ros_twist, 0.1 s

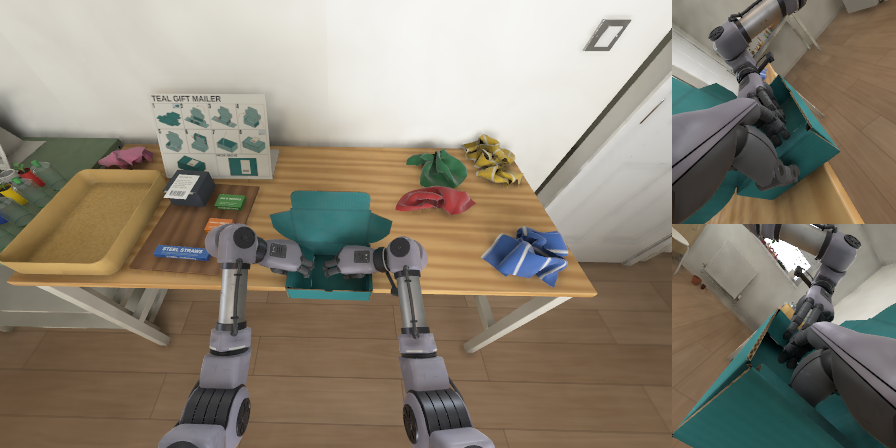R 588 -7 844, 18 41 -89, -2 91 42, 38, tips 16 24 121, 23 76 125, 5 77 126, -11 40 66, -27 37 60. L 581 112 871, 19 -14 -97, 4 99 -14, 38, tips 15 -21 124, 23 -75 125, 5 -74 125, -11 -41 65, -27 -38 59. Base. Head 0 52. Camera 236 0 1529, 62 0 -79, 0 -100 0

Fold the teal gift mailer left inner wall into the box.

right_twist: {linear: {x: 0.000, y: 0.000, z: 0.000}, angular: {x: 0.00, y: 0.00, z: 0.00}}
right_gripper: {position: 0.055}
right_thumb: {thumb_x: 0.002, thumb_y: -0.021, thumb_z: 0.009}
right_index: {index_x: 0.000, index_y: 0.000, index_z: 0.000}
right_middle: {middle_x: 0.000, middle_y: 0.000, middle_z: 0.000}
right_ring: {ring_x: 0.000, ring_y: 0.000, ring_z: 0.000}
right_little: {little_x: 0.000, little_y: 0.000, little_z: 0.000}
left_twist: {linear: {x: -0.008, y: 0.008, z: -0.025}, angular: {x: 0.19, y: -0.12, z: 0.00}}
left_gripper: {position: 0.031}
left_thumb: {thumb_x: 0.000, thumb_y: 0.000, thumb_z: 0.000}
left_index: {index_x: 0.000, index_y: 0.000, index_z: 0.000}
left_middle: {middle_x: 0.000, middle_y: 0.000, middle_z: 0.000}
left_ring: {ring_x: 0.000, ring_y: 0.000, ring_z: 0.000}
left_little: {little_x: -0.001, little_y: 0.005, little_z: -0.010}
cmd_vel: {linear: {x: 0.000, y: 0.000}, angular: {z: 0.00}}
head: {pan: 0.00, tilt: 0.00}
